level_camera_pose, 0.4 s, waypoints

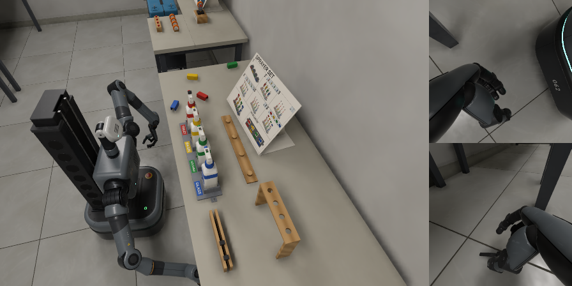R 41 1644 329, 52 80 29, 35 11 -93, 31, tips 17 14 124, 26 79 125, 6 44 75, -13 40 67. L -513 1504 1263, -73 54 -43, -61 -79 4, 28, tips 17 -24 123, 26 -69 124, 6 -69 124, -13 -40 67. Base. Camera 1720, 0 76 65, 100 0 0
R510911332552580529535511407031t500500500i500500500m500500500r500500500 L372876566427554457439421504028t500500500i500500500m500500500r500500500 B500500500

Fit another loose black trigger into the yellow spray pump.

R510912332552580528535510407031t500502500i500499500 L372876566427554457439421504029i500500501
